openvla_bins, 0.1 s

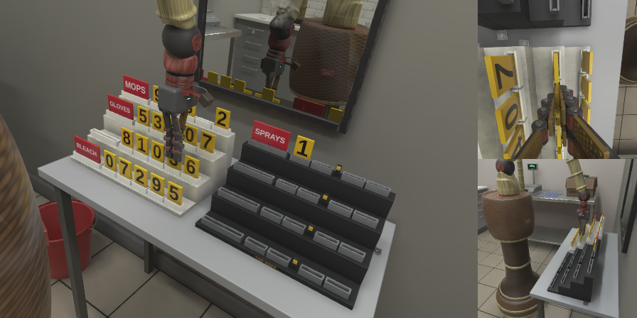R -160 -19 831, -14 86 50, -50 37 -78, 5. Base. Camera 1272, 13 -86 -49

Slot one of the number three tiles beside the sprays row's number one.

128 126 127 128 128 128 0 128 128 128
